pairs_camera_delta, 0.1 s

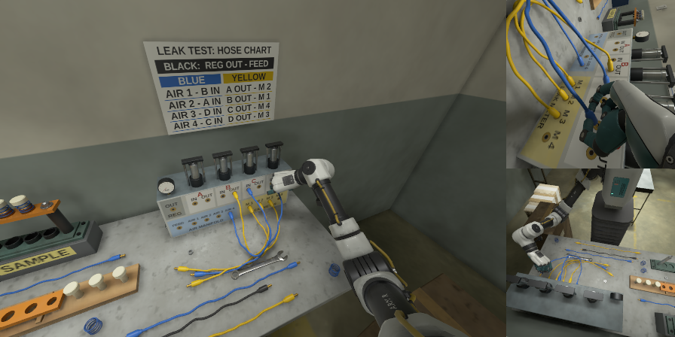R 95 90 777, -18 27 94, -96 16 -23, 3, tips 20 33 106, 22 58 108, 6 45 62, -10 43 56, -22 42 51. Base. Head -22 33. Camera 1498, 0 -83 -56

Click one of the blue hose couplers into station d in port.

position x=-1 y=+0 z=+0 rotation rx=-2.6 ry=-4.0 rz=-3.9 grip=-3 thumb thumb_x=+2 thumb_y=+9 thumb_z=-5 index index_x=+0 index_y=-12 index_z=-7 middle middle_x=+0 middle_y=+0 middle_z=-1 ring ring_x=+0 ring_y=+0 ring_z=+0 little little_x=+0 little_y=+0 little_z=+0 | base forward=+0 left=+0 turn_left=+0.0
